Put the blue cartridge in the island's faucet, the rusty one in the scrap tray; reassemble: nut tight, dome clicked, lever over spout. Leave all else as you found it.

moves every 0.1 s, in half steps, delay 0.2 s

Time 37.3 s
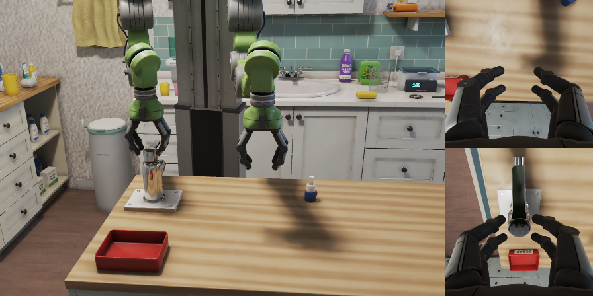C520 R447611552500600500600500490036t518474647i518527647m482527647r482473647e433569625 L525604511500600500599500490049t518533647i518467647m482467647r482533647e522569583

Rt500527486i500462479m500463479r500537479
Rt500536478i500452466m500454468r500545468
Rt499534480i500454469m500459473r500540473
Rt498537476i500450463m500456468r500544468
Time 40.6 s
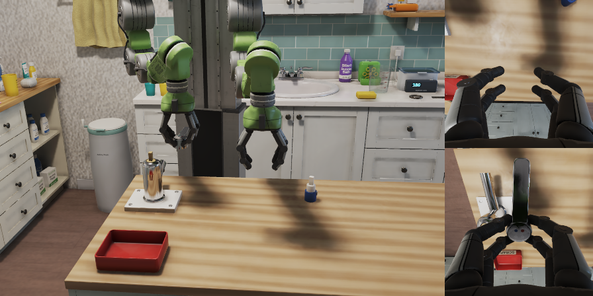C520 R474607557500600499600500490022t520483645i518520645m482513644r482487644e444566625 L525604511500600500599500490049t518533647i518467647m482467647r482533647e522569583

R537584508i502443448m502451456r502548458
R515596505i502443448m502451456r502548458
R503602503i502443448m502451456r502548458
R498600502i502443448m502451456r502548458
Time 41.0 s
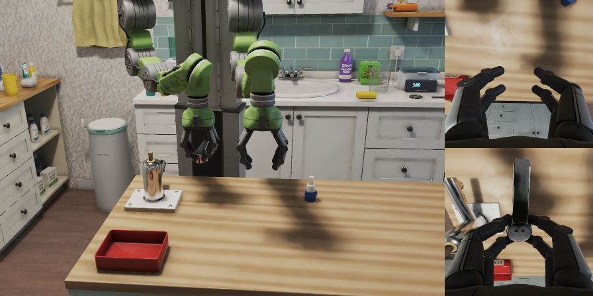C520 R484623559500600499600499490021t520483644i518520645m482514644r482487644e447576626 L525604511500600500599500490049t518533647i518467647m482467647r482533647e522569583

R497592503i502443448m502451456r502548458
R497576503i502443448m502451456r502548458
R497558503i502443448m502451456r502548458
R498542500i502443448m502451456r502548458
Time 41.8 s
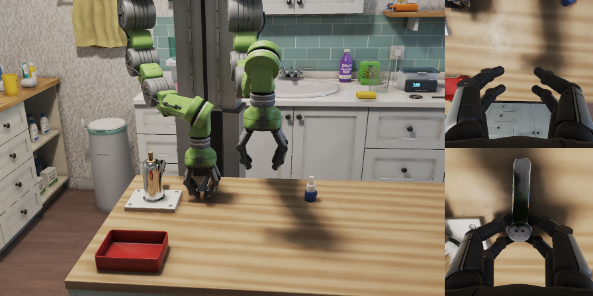C520 R484649559501600498599499490022t520483644i518520645m482514644r482487644e446587628 L525604511500600500599500490049t518533647i518467647m482467647r482533647e522569583

Rt500499500i500501500m500502500r500499500
Rt499499500i500501500m500502500r500498500
Rt499499500m500502500r500498500
R498504502t499491501i500507500m500513501r500486501
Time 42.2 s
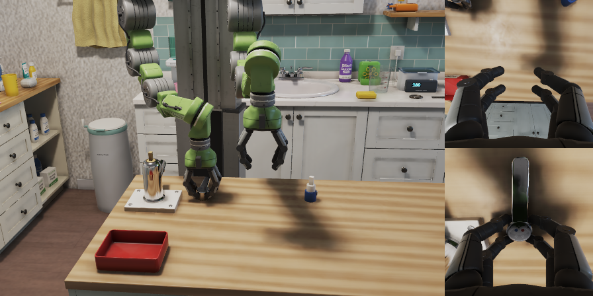C520 R484649559501600498599499490029t521479645i518524646m482516645r482485644e446587628 L525604511500600500599500490049t518533647i518467647m482467647r482533647e522569583

Rt498482501i500515500m500522501r500476501
Rt498480501i500517500m500524501r500476501
Rt499489500i500510500m500514500r500486501
Rt500497500m500505500
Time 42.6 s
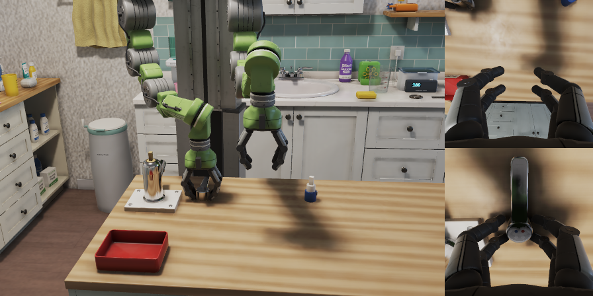C520 R484649559501600498600499490057t519463646i518536646m482535646r482465646e446587628 L525604511500600500599500490049t518533647i518467647m482467647r482533647e522569583

hold
Rm500499501
Rr500501500
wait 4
R498502500
hold
hold
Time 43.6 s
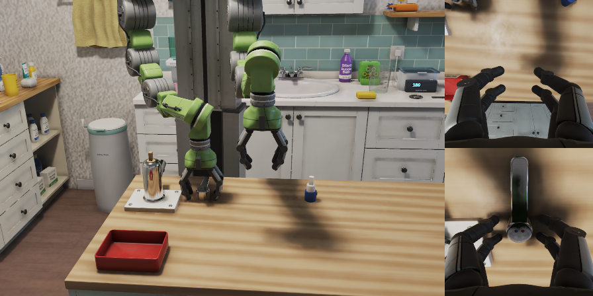C520 R484649559501600498600499490064t519460646i518540646m482539647r482461646e446587628 L525604511500600500599500490049t518533647i518467647m482467647r482533647e522569583

hold
R498478502
R498454502
R500428502
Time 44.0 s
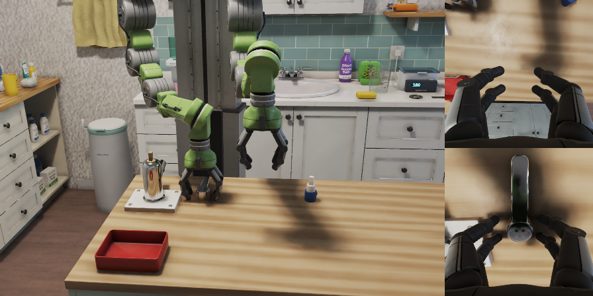C520 R484648559501600498600499490064t519460646i518540646m482539647r482461646e446586628 L525604511500600500599500490049t518533647i518467647m482467647r482533647e522569583

R500410502
R500398502
R498398502
R496396501
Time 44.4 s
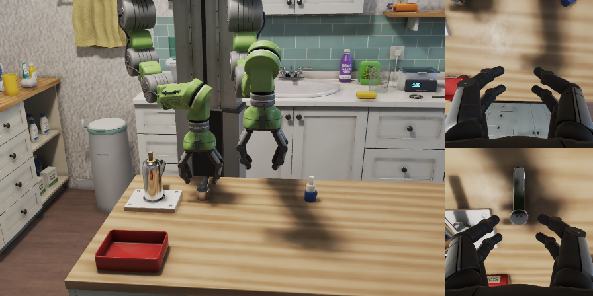C520 R484630559502600498599498490064t519460646i518540646m482539647r482461646e446581627 L525604511500600500599500490049t518533647i518467647m482467647r482533647e522569583

R487400499
R468412495
R443432492
R420460489502502502500
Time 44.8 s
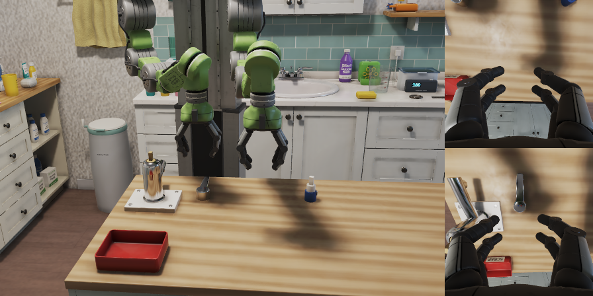C520 R482611558502600498600498490064t519460646i518540646m482539647r482461646e447573625 L525604511500600500599500490049t518533647i518467647m482467647r482533647e522569583

R404482485
R400494483502500502500
R402498483
R417506488
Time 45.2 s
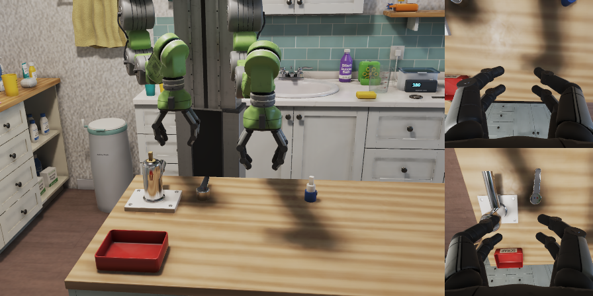C520 R462603555501600499599498490064t519460646i518540646m482539647r482461646e439566625 L525604511500600500599500490049t518533647i518467647m482467647r482533647e522569583

R434518490501500504500
R460540495e487500505
R484562500e492514510
R497568503
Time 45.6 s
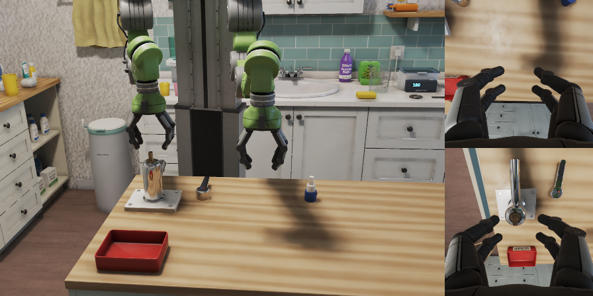C520 R448607552500600500599500490064t519460646i518540646m482539647r482461646e434566625 L525604511500600500599500490049t518533647i518467647m482467647r482533647e522569583

R500562502t500503500i500497500m500497499r500503500
R500550502t500508500i500492500m500492499r500508500
R500540502t500512500i500488500m500488500r500512500
R498522502t500504500i500493500m500493500r500507500
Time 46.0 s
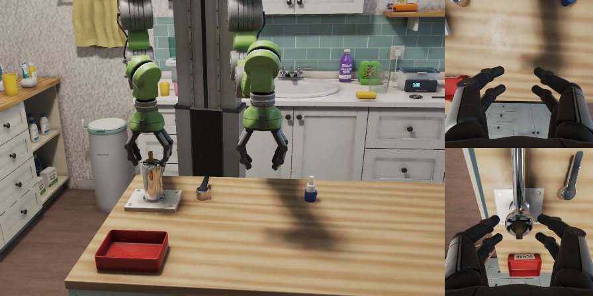C520 R448620552500600500599500490058t519463646i518537646m482536646r482463646e433572626 L525604511500600500599500490049t518533647i518467647m482467647r482533647e522569583

Rt500521494i500470490m500470490r500530490
R498502502t500499500i500501500m500498500r500503500
Rt500513497i500480495m500483496r500516496
Rt500532487i500455479m500459480r500540480
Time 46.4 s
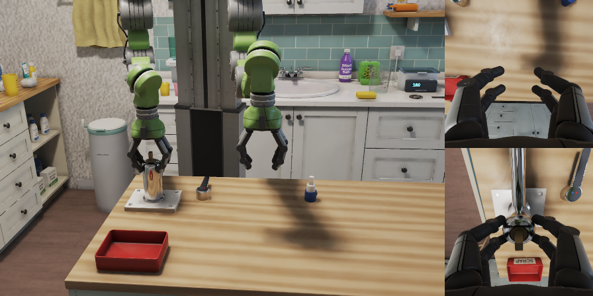C520 R448623552500600500599500490043t519470646i518530646m482526646r482475645e433574627 L525604511500600500599500490049t518533647i518467647m482467647r482533647e522569583

Rt500547472i500439454m500442455r500557456
R499500504t499547470i500439452m500443453r500556454
R499490504t498546471m500444455r500555456
R499478506i500438452r500554456
R499464506i500439454r500553457
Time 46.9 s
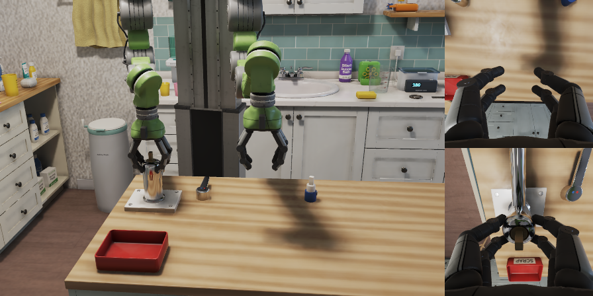C520 R447623552500600500599500490039t520473645i518529645m482523645r482478645e433574627 L525604511500600500599500490049t518533647i518467647m482467647r482533647e522569583

R501464506
R501450506
R498436502
R498440500
